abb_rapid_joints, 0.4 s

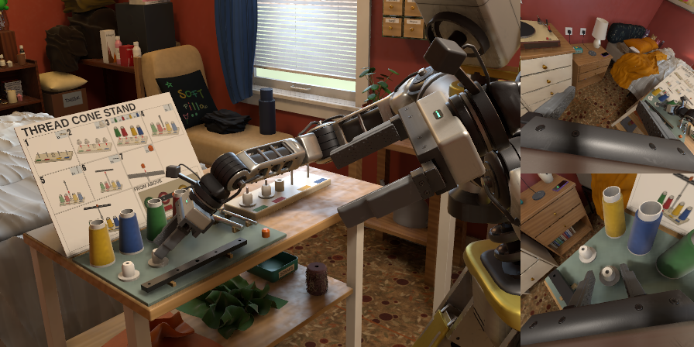R joints 52 37 -62 92 -149 57 43, 608 -161 847, 70 14 -70, 20 -98 0, 46. L joints -15 65 84 139 -85 96 31, 299 381 1184, 88 -9 -46, -3 -99 12, 110. Torso joints 377. Base. Camera 371 958 1407, 2 -94 -34, -100 -1 -4
T_ROB_R: MoveAbsJ [51.8,37.0,-61.7,92.0,-148.9,57.2,43.2], vmax, fine, tool0;
T_ROB_R: g_MoveTo 46.1;
T_ROB_L: MoveAbsJ [-14.7,65.0,83.5,139.4,-85.0,95.5,30.7], vmax, fine, tool0;
T_ROB_L: g_MoveTo 110.0;
Set_torso [376.8];
Set_base [0.0,0.0,0.0];

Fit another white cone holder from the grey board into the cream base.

T_ROB_R: MoveAbsJ [50.9,35.7,-62.2,88.9,-149.7,54.4,42.4], vmax, fine, tool0;
Set_base [0.0,0.1,0.0];
